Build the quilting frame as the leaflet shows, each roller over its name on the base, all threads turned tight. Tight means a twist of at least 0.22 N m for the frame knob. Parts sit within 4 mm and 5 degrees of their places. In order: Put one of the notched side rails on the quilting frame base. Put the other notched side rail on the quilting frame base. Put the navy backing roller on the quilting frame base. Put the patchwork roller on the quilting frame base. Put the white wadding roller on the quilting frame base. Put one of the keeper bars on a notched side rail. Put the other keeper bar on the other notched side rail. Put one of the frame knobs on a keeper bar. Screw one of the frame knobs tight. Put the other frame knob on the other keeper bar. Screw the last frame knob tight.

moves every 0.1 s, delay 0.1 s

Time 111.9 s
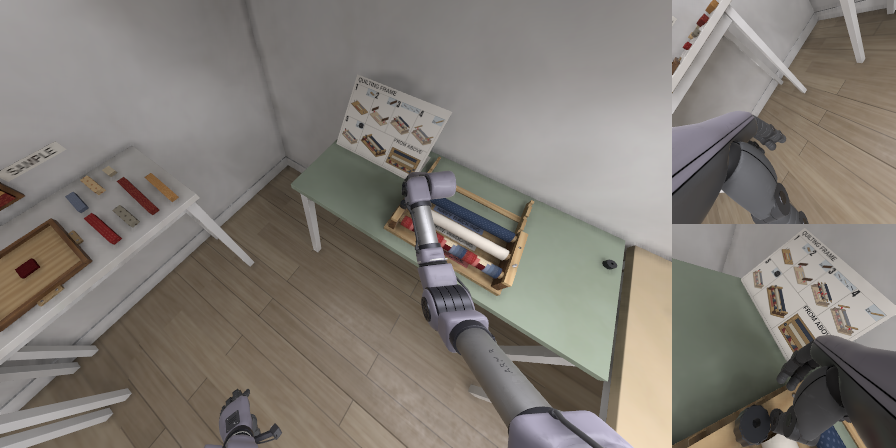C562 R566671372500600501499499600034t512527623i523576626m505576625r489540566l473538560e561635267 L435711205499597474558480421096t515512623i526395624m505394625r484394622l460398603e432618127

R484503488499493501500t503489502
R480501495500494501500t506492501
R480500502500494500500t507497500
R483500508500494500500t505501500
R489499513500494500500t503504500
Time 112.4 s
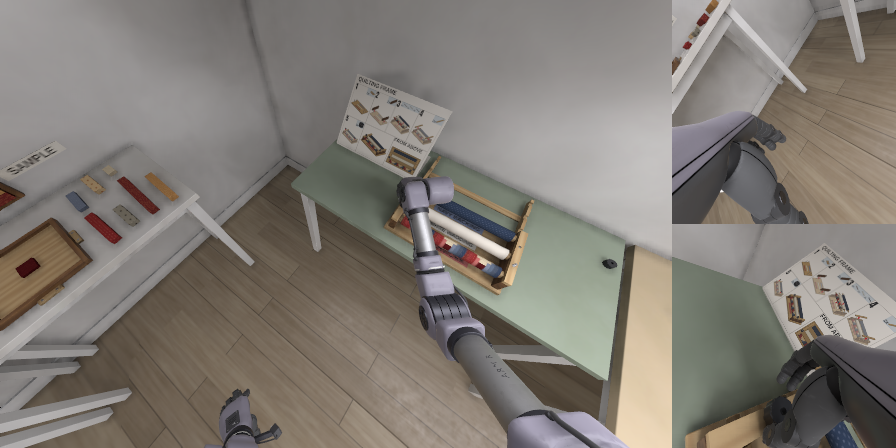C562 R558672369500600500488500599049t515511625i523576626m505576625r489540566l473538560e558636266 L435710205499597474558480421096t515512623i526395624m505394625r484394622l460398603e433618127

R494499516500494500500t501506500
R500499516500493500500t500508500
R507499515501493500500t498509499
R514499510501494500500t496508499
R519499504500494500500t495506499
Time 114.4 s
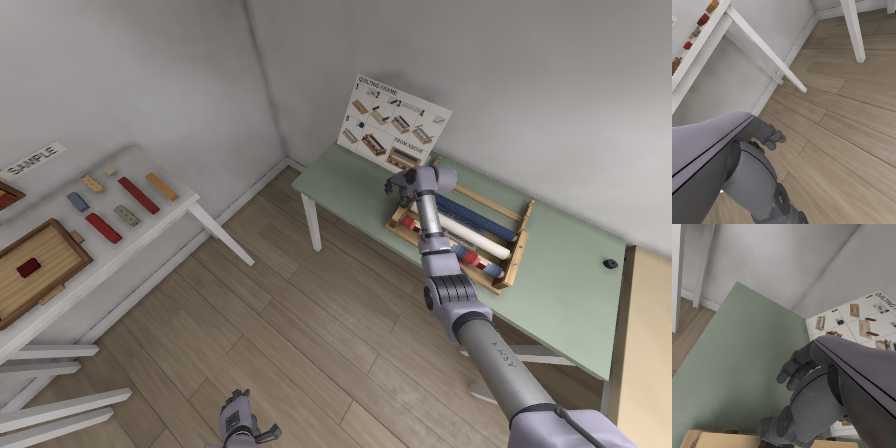C562 R553672374500600499444500583041t521520625i523576626m505576625r489540566l473538560e562626277 L435710205499597474559480421096t515512623i526395624m505394625r484394622l460398603e433618127

R519500500501493499500t493499500
R518502492500493499500t493495500
R514502486499493500500t494491501
R509503479499494500500t497488501
R504505472499494500500t500487502
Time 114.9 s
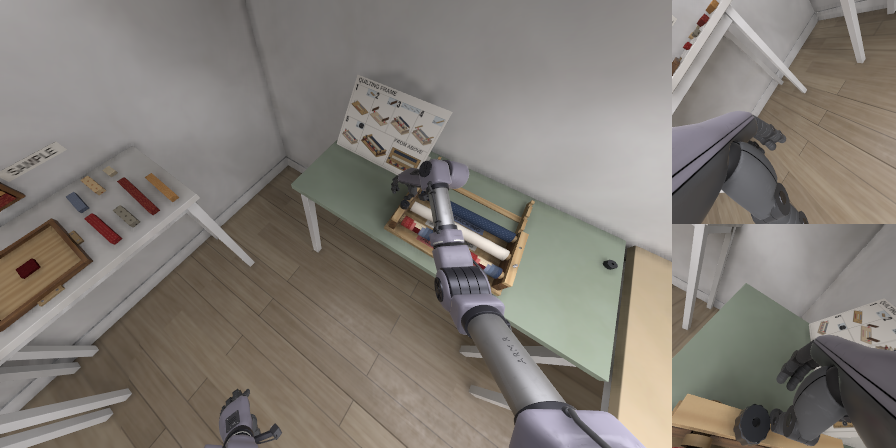C562 R560671373500600500434500575035t511526623i523576626m505576625r489540566l473538560e568627275 L435711205499597474558480421096t515512623i526395624m505394625r484394622l460398603e432619127

R500505473499495500500t503489502
Rt505494501
Rt503501500
R501499501t503504500
hold
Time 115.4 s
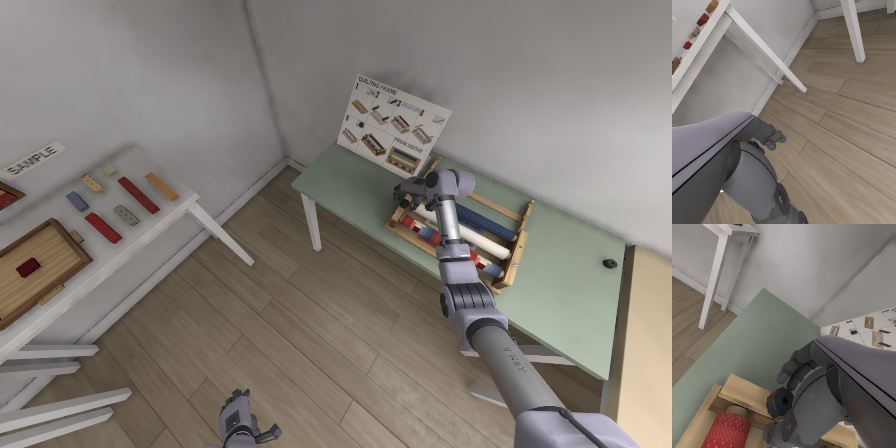C562 R561672365501600500430500571046t514514625i523576626m505576625r489540566l473538560e571631270 L435711205499597474558480421096t515512623i526395624m505394625r484394622l460398603e433618127

Rt501503500
hold
R500500501
R500500501
hold
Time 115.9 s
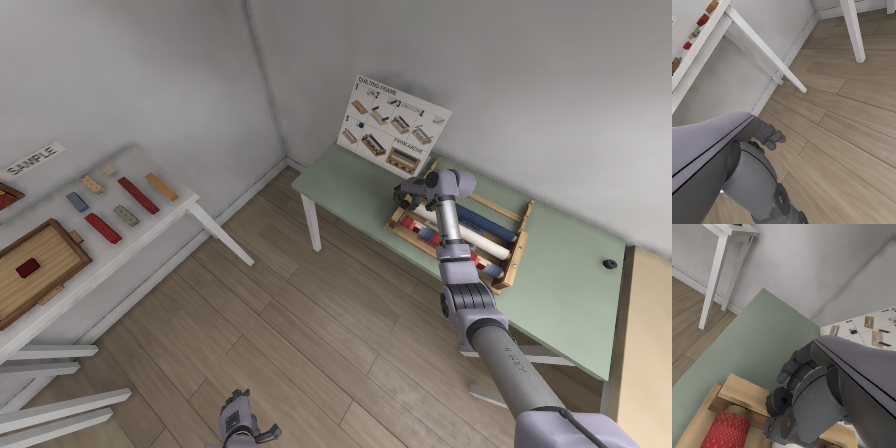C562 R561673365500600500430500572043t515518625i523576626m505576625r489540566l473538560e571631270 L435710205499597474558480421096t515512623i526395624m505394625r484394622l460398603e433618127

hold
R498499504
R494498506
R489498503500499500500
R485499499
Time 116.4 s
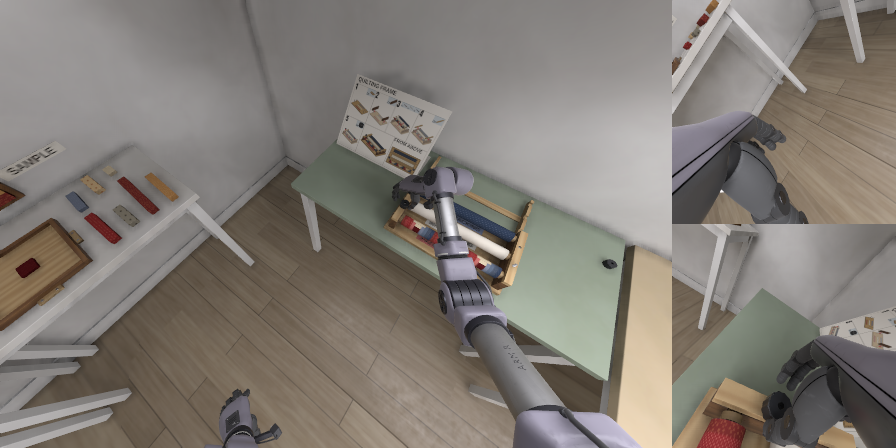C562 R559672366501600500430501571047t514514625i523576626m505576625r489540566l473538560e568630271 L435711205499597474558480421096t515512623i526395624m505394625r484394622l460398603e433618127

R482500501500499501500t501505499
R481500506t502508499
R485499513501499501500t501511499
R492498518501499500500t499513499
R502498519t497511499
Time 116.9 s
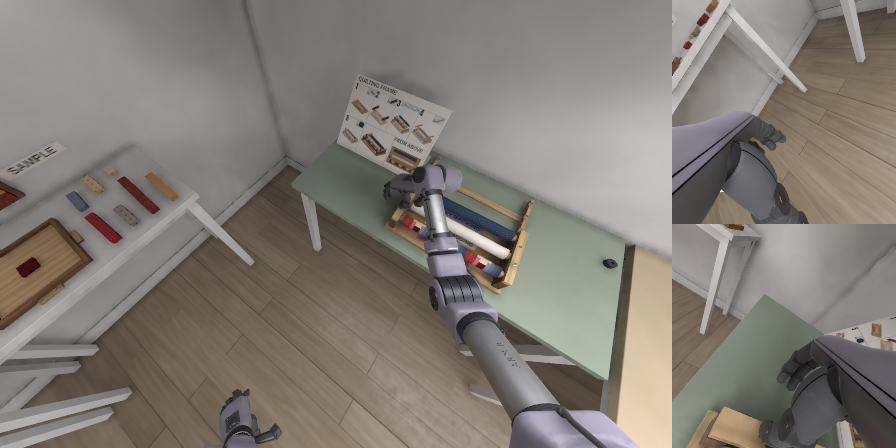C562 R551672370499600499429500570042t519519624i523576626m505576625r489540566l473538560e563627275 L435710205499597474559480421096t515512623i526395624m505394625r484394622l460398603e433618127

R510498517501499500500t496506499
R515500510501498500500t496501500
R517501503t497498500
R516501496500499500500t498495501
R515501490t499493501
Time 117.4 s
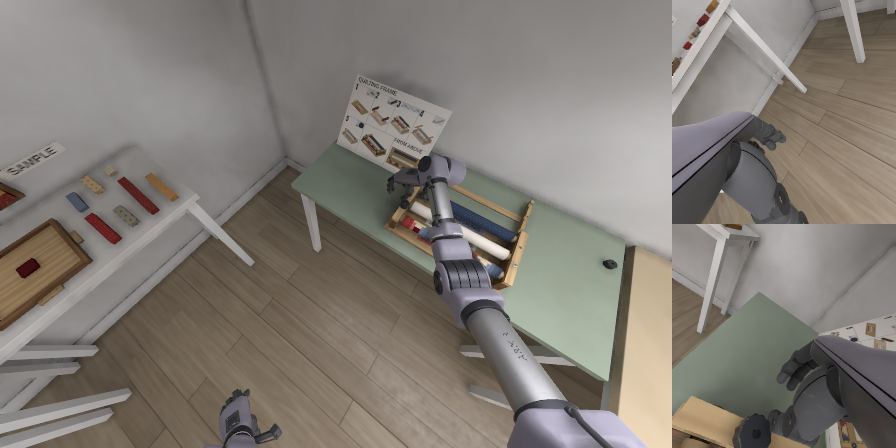C562 R558672374499600501427499569034t513526623i523576626m505576625r489540566l473538560e566622280 L435711205499597474558480421096t515512623i526395624m505394625r484394622l460398603e433618127

R509502484500499500500t500492501
R503503481t502490501
R494503481499499500500t505489501
R487502484t507493501
R482501491499499501500t507498501
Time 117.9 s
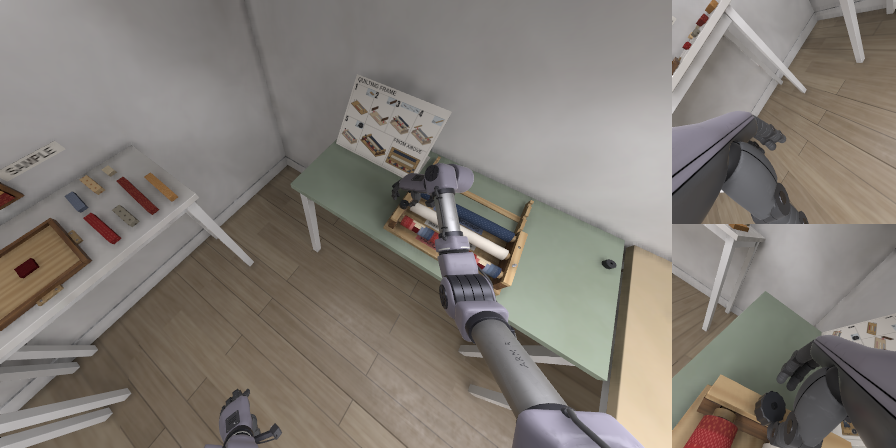C562 R558672366500600500426500567049t512512624i523576626m505576625r489540566l473538560e569629272 L435711205499597474558480421096t515512623i526395624m505394625r484394622l460398603e432618127

R481501498t506503501
R484499507500499500500t504505500
R487499512t502507500
R493499516501499500500t499508500
R498499515t497509500
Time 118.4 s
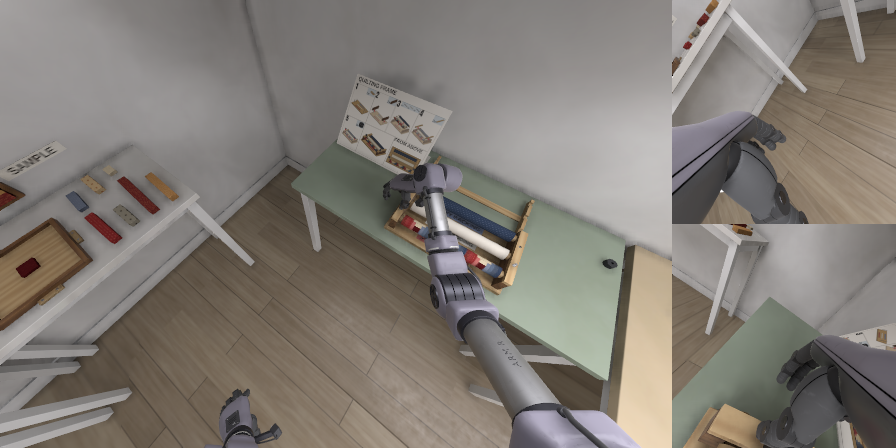C562 R551673369499600500425500566048t521513625i523576626m505576625r489540566l473538560e564628274 L435710205499597474558480421096t515512623i526395624m505394625r484394622l460398603e433618127

R496499501501499500500
R493499483500498500500t494503499
R504501474t496500499
R520502479500499500500t498498500
R531501495500499500500t499497500
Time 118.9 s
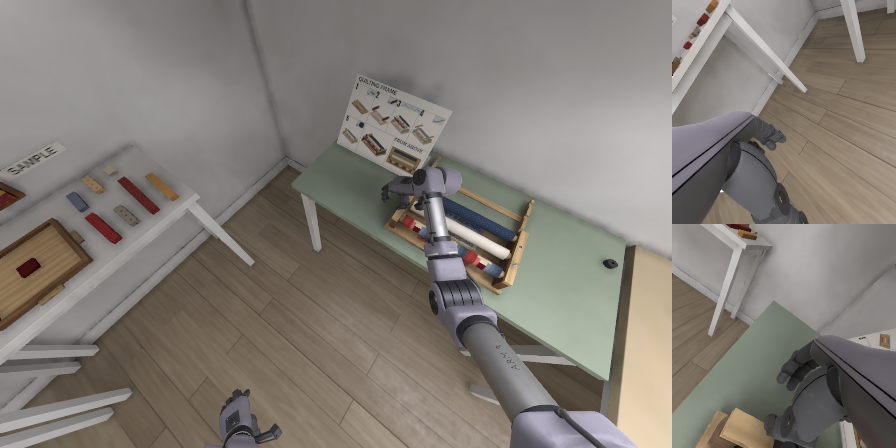C562 R551672364499600500424499565040t516521624i523576626m505576625r489540566l473538560e564631272 L435710205499597474559480421096t515512623i526395624m505394625r484394622l460398603e433618127

R529501507
R517500508
hold
hold
hold
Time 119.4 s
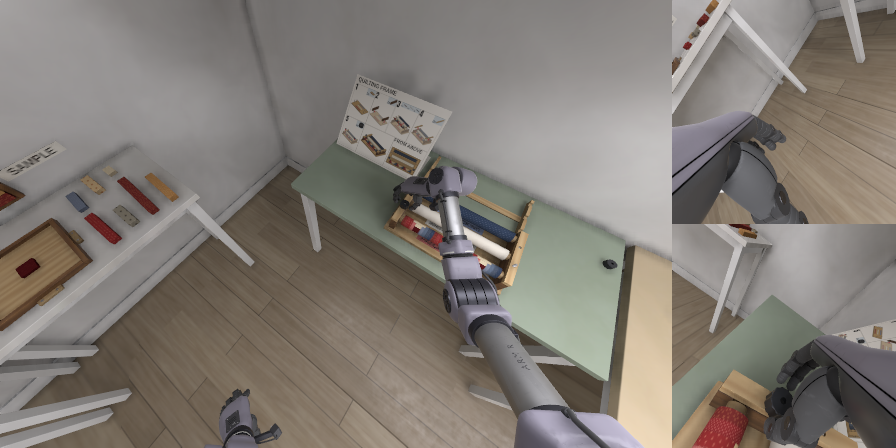C562 R561673365499600500423499564042t515518624i523576626m505576625r489540566l473538560e572629272 L435710205499597474558480421096t515512623i526395624m505394625r484394622l460398603e433618127

Rt500502500i500497500m500499500
Rt500505500i499494500m500495500
hold
Rt500504500i499494500m500495500
Rt500499500i499494500m500495500
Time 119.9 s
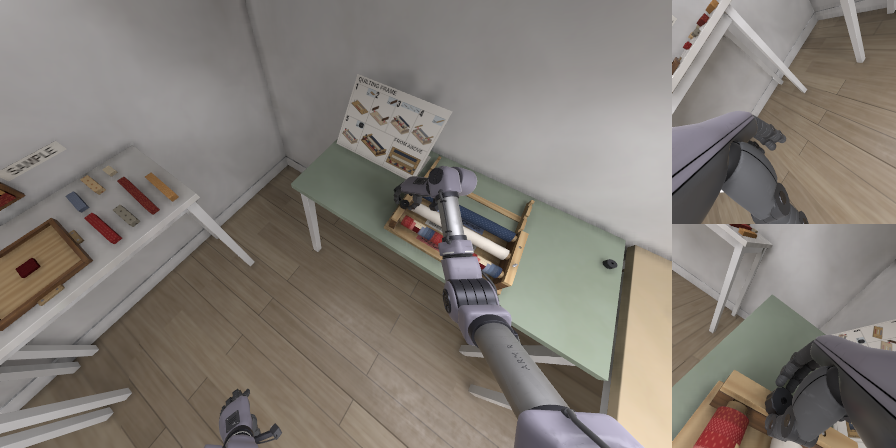C562 R561673365499600500423499564033t515522624i522570626m505571625r489540566l473538560e572629272 L435710205499597474558480421096t515512623i526395624m505394625r484394622l460398603e433618127

Ri499494500m500495500
Ri499493500m500495500
Ri500498499m500495500
Rt500506499i500495498m500498499
Rt502520495i499490496m500492496r500501498l500500498
Rt503532490i499483495m500487494r500500497
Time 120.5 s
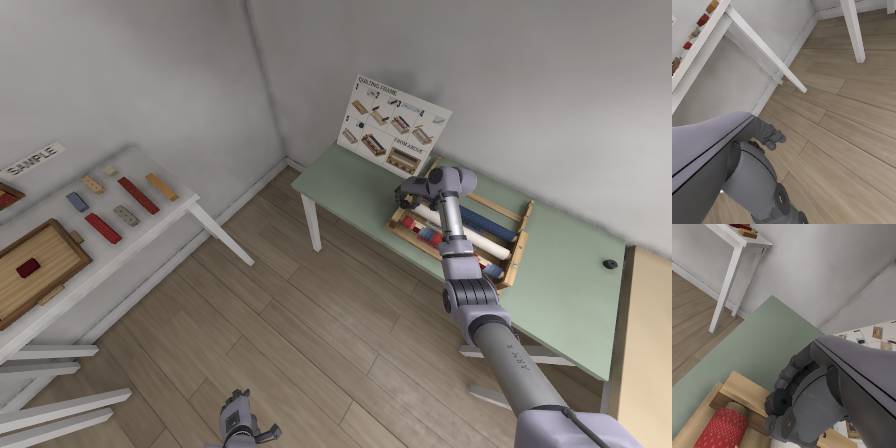C562 R560673365499600500423499564028t515522624i522564625m505566625r489540566l473538560e571629272 L435710205499597474558480421096t515512623i526395624m505394625r484394622l460398603e433618127

R501500500t503534488i498481493m500484493l500500497
R501500500500502500500m500484493r500500497
R501500501500515500500t503533488i498480493m500483493r500500497l500500498
R501500501500529500500l500500498
R501500501500536500500t504534488m500484493r500500497l500500498
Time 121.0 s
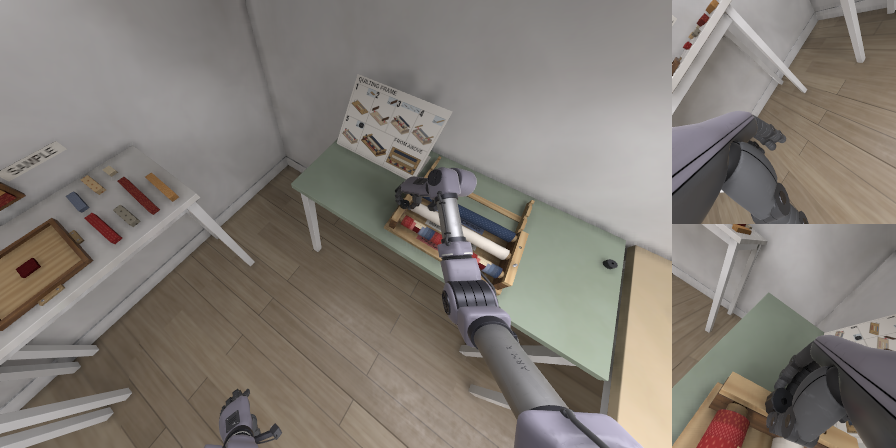C562 R561673365499600500429499571025t515524624i522563625m505565625r489540562l473538556e571631270 L435710205499597474558480421096t515512623i526395624m505394625r484394622l460398603e433618127

R501500501500538499500
R501500501500537499500r500501497l500501498
R501501501500537500500
R501501501500538500500
R501501500499537499500r500501499l500501498
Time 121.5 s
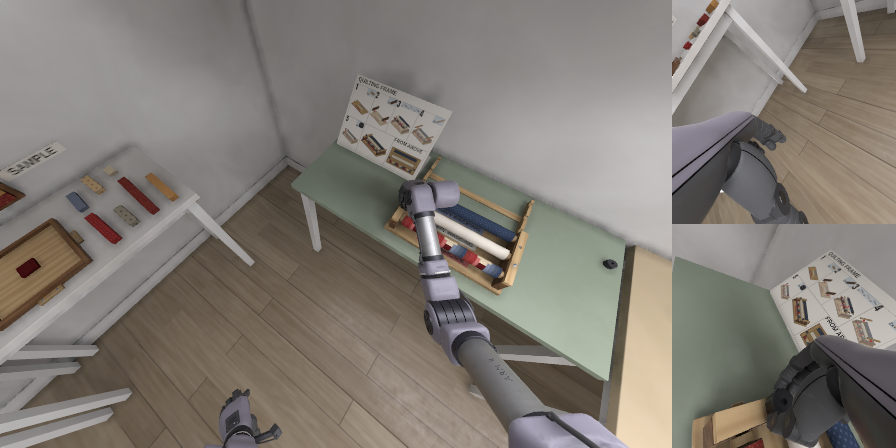C562 R561673365499600501498499600025t514524624i522563626m505565625r488541557l473539553e558639261 L435710205499597474558480421096t515512623i526395624m505394625r484394622l460398603e433618127

R501501500499536499500
R501501500499537499500
R501501500500538500500r500501499l500501499
R501501500500538500500
R501501499499537499500
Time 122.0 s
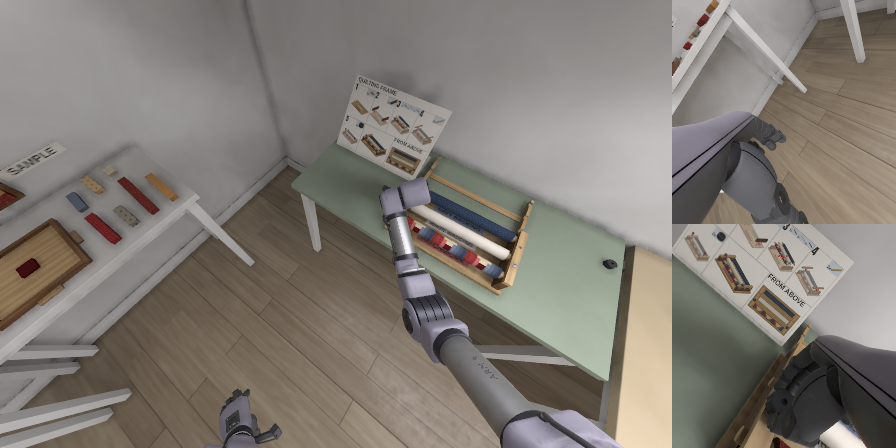C562 R561673366499600501561500579025t513524624i522563626m505565625r488542556l472540551e547635266 L435711205498597474558480421096t515512623i526395624m505394625r484394622l460398603e433618127

R501501499499538499500
R501501499499537500500t507534488i498481493
R501501499499537500500
R500501499499536500500
R500501499500534500500
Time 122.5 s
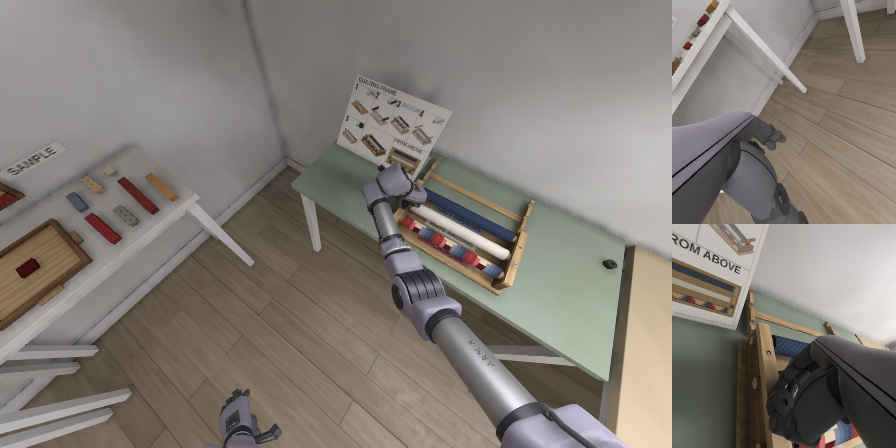C562 R562673366500600500598500521025t511524624i522562626m505565625r488543556l472540551e541619280 L435711205499597474558480421096t515512623i526395624m505394625r484394622l460398603e433618127

R500501498500522500500t511534487i499482493
R499501497499509501500
R499501497499503501500
R500501499500499500500t513535487m500483492
hold
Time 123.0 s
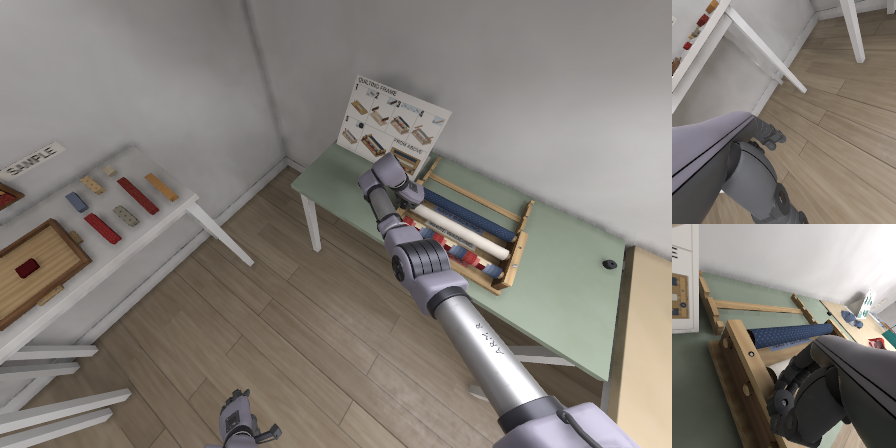C562 R562673366500600500600500495025t510524624i522562625m505565625r488543556l472540551e540610286 L435711205499597474558480421096t515512623i526395624m505394625r484394622l460398603e433618127

R499501499500500500500
hold
Rt514535487m500483493
Rt509522494i499489496m500489496
Rt501504499i500498499m500498499
Rt499500500i500501500m500501500
